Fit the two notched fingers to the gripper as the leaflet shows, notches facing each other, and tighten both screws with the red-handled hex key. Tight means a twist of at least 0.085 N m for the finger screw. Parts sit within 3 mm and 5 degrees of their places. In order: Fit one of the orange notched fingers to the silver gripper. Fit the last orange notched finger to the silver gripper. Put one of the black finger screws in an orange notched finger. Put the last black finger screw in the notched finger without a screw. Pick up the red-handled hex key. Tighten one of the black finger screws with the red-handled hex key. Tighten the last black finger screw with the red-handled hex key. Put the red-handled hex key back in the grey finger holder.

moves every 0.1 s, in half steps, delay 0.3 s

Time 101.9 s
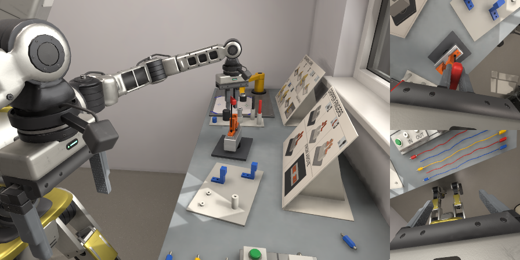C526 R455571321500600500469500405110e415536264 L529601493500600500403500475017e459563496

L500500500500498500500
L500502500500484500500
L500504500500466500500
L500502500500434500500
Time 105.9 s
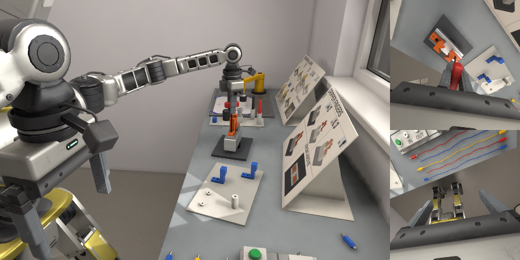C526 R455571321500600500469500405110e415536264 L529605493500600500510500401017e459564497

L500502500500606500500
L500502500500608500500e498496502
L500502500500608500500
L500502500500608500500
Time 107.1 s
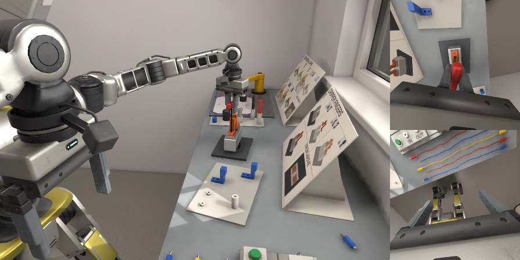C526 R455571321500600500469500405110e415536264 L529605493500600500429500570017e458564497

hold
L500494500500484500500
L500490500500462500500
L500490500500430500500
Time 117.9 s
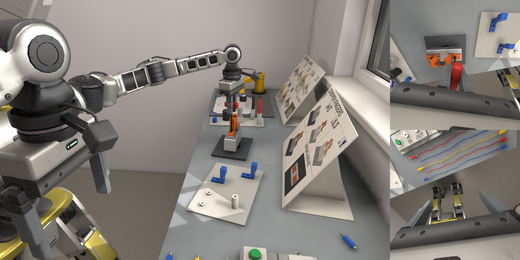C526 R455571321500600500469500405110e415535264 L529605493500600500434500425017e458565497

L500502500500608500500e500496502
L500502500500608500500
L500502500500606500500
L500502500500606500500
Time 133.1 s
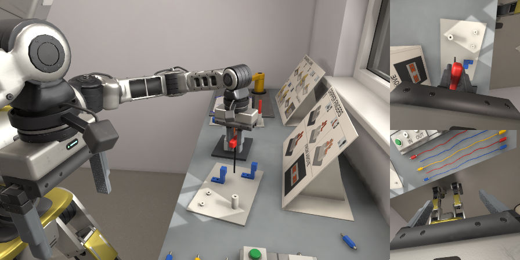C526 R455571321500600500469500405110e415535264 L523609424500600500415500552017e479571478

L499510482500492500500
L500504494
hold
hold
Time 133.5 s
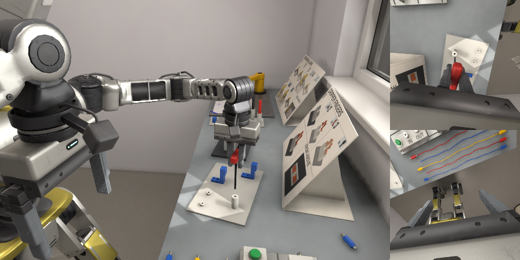C526 R455571321500600500469500405110e415535264 L522612412500600500410500543017e483573470

hold
L500508500
L500516500
L500520500
L500518502
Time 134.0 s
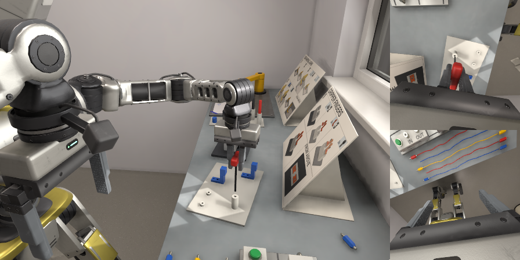C526 R455571321500600500469500405110e415535264 L522613410500600500409500541017e484573470

L500518500
L500522500
L500530500
L500538500
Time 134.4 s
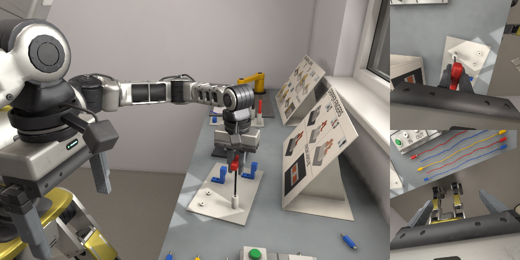C526 R455571321500600500469500405110e415535264 L522617410500600500409500541017e483575470

L500538500
L500530500
L500518500500498498500
L500508500
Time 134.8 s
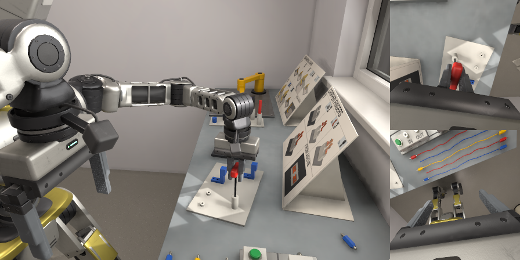C526 R455571321500600500469500405110e415535264 L522623410500600500409500541017e483577471

L500502500500500500500
hold
hold
L500500500500500500523
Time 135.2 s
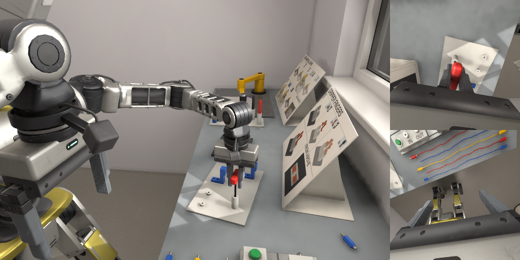C526 R455571321500600500469500405110e415535264 L522628410500600500409500540017e482579471

hold
hold
hold
hold
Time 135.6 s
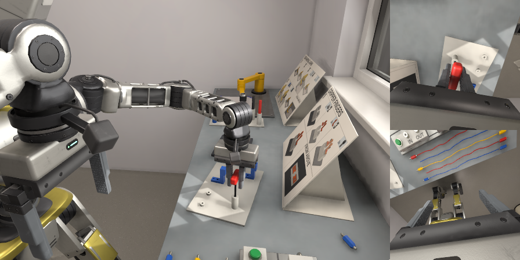C526 R455571321500600500469500405110e415535264 L522628411500600500409500541037e482579471

hold
hold
L500486500
L500470500
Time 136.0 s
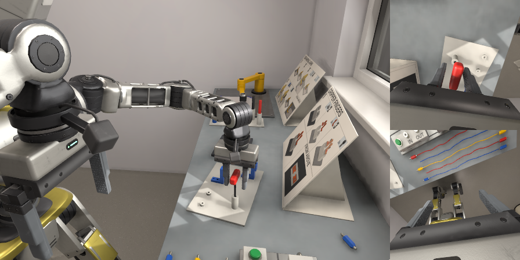C526 R455571321500600500469500405110e415535264 L522629411500600500409500541040e482579471

L500454500
L496446500
L476440503
L456438508
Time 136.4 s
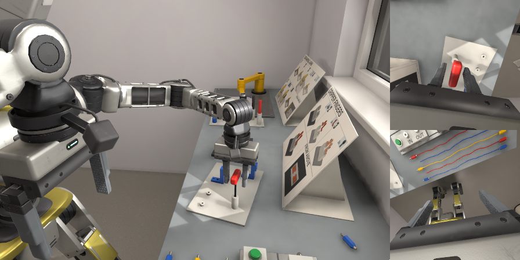C526 R455571321500600500469500405110e415535264 L522626410500600500409500541040e482578471

L443450511e485476529
L437466511
L444482509
L460492506
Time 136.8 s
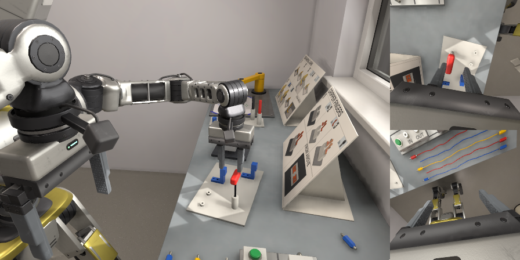C526 R455571321500600500469500405110e415535264 L517612411501600500409501541040e482574473

L480498503
hold
L498500500
hold
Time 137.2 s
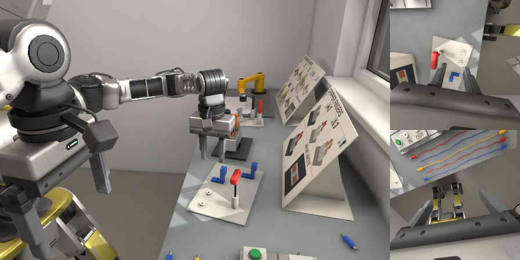C526 R455571321500600500469500405110e415535264 L505607413501600500409501541040e479571478

hold
hold
hold
hold
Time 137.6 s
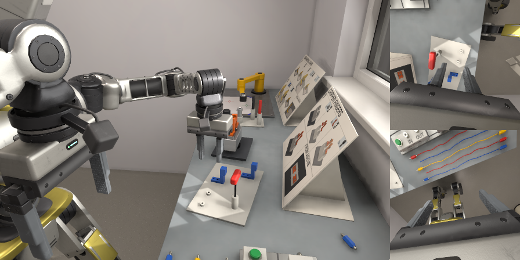C526 R455571321500600500469500405110e415535264 L504607413500600500409500541040e479571478

hold
hold
hold
hold
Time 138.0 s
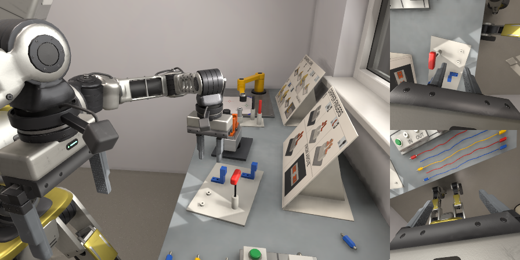C526 R455571321500600500469500405110e415535264 L504607413500600500409500541040e479571478

done
